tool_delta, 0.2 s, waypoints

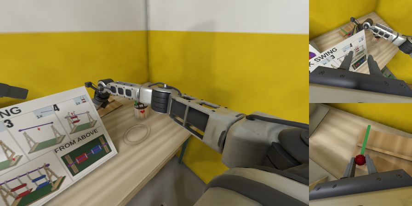R -346 382 450, -60 79 9, 14 -1 99, 29. L -283 98 170, 10 71 70, 99 0 -13, 44. Base. Camera 1217, 0 59 81, 100 0 0

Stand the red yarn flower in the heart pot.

R526500451500489480471 L500500500 B500500500
